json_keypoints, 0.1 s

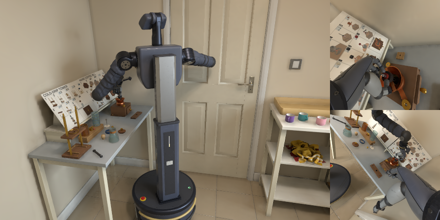R 360 -111 1047, 0 0 -100, 18 98 0, 96, tips 15 -12 123, 21 106 124, 4 106 125, -13 107 122, -28 104 102. L 524 242 922, -1 -2 -100, -97 -24 1, 12, tips 18 -27 107, 19 -64 108, 7 -45 62, -10 -43 56, -22 -41 51. Base. Camera -1469 415 1541, 89 -27 -36, -30 -95 -3
{"right": {"points": [360.2, -110.7, 1167.2, 350.0, -167.8, 1047.2, 370.5, -53.6, 1047.2], "thumb": [14.9, -12.0, 123.1], "index": [21.1, 105.7, 124.2], "middle": [4.0, 106.3, 125.3], "ring": [-12.5, 106.7, 121.6], "little": [-28.1, 104.4, 102.2]}, "left": {"points": [524.5, 244.4, 1042.3, 508.1, 238.5, 922.5, 539.5, 246.2, 922.2], "thumb": [17.9, -27.1, 106.9], "index": [19.0, -64.2, 108.0], "middle": [6.8, -44.8, 62.3], "ring": [-10.0, -43.4, 55.8], "little": [-21.6, -41.4, 51.0]}, "base": [0.0, 0.0, 0.000]}

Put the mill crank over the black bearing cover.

{"right": {"points": [360.3, -110.7, 1167.2, 350.1, -167.8, 1047.2, 370.6, -53.7, 1047.2], "index": [21.1, 105.6, 124.3]}, "left": {"points": [524.0, 245.3, 1048.7, 507.6, 239.3, 928.9, 538.9, 247.2, 928.6], "thumb": [17.9, -27.5, 106.7], "index": [19.0, -64.8, 108.2], "middle": [6.8, -44.8, 62.2], "ring": [-10.1, -43.7, 55.5], "little": [-21.3, -41.4, 51.0]}}
